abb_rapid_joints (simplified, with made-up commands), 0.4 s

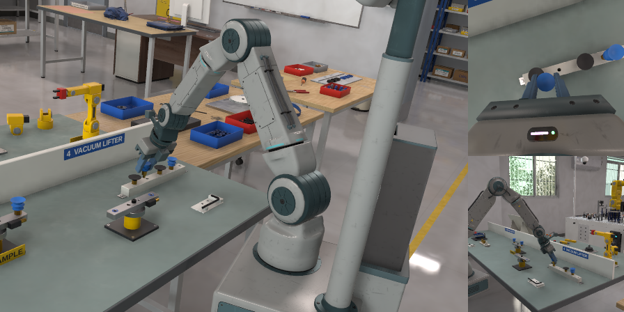R joints 26 31 -2 113 15 7 -16, 570 -263 84, 44 -21 -87, -44 -90 0, 32. Torso joints 505. Camera -64 1099 717, 24 -91 -35, -94 -30 14
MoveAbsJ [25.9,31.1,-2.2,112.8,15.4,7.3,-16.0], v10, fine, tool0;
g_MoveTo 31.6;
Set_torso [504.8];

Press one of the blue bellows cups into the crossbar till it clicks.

MoveAbsJ [3.1,23.8,-15.7,123.3,16.5,5.3,-5.8], v300, fine, tool0;
g_MoveTo 21.6;
